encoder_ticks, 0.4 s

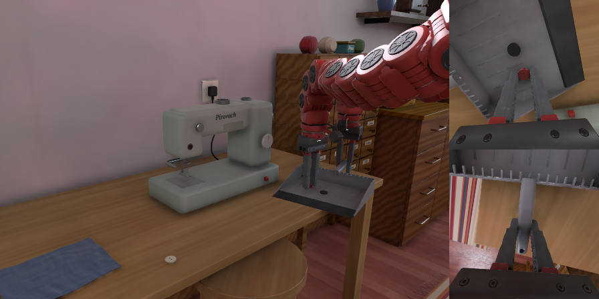R joints 34 6 -28 18 -53 -32 54, 548 -171 33, 0 -1 -100, 95 31 0, 19. L joints -55 9 24 15 41 -32 32, 540 -7 24, -1 0 -100, 0 100 0, 20. Torso joints 601. Camera -76 738 391, 78 -56 -28, -58 -81 1
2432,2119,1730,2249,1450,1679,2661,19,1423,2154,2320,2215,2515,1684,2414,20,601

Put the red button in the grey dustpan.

2435,2119,1729,2249,1454,1678,2659,11,1417,2156,2316,2206,2504,1692,2401,32,601
